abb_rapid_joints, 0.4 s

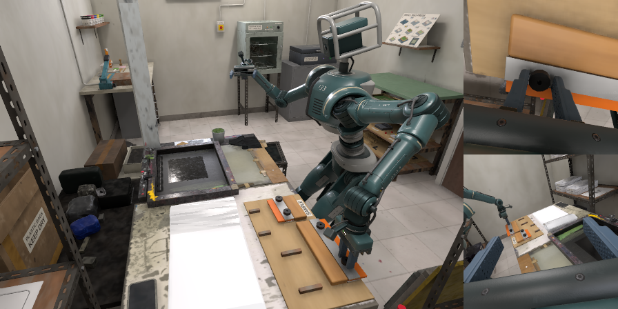R joints 45 41 -1 91 -55 88 -42, 467 -229 375, 7 100 -7, 100 -8 -5, 110. L joints 46 121 -91 94 114 -51 160, 131 657 46, 0 0 -100, 27 -96 0, 32. Torso joints 364. Base. Camera 406 1254 701, 7 -88 -47, -100 -7 -2
T_ROB_R: MoveAbsJ [44.8,41.1,-1.2,91.4,-54.7,88.1,-41.8], vmax, fine, tool0;
T_ROB_R: g_MoveTo 110.0;
T_ROB_L: MoveAbsJ [45.6,120.8,-90.6,94.3,113.6,-50.9,160.4], vmax, fine, tool0;
T_ROB_L: g_MoveTo 31.8;
Set_torso [364.3];
Set_base [0.0,0.0,0.0];

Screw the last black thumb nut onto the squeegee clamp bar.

T_ROB_R: MoveAbsJ [44.8,41.0,-1.2,91.3,-54.7,88.2,-41.8], vmax, fine, tool0;
T_ROB_L: MoveAbsJ [51.1,121.0,-92.6,94.5,110.1,-53.6,130.7], vmax, fine, tool0;
T_ROB_L: g_MoveTo 19.9;
Set_base [0.2,0.1,0.0];
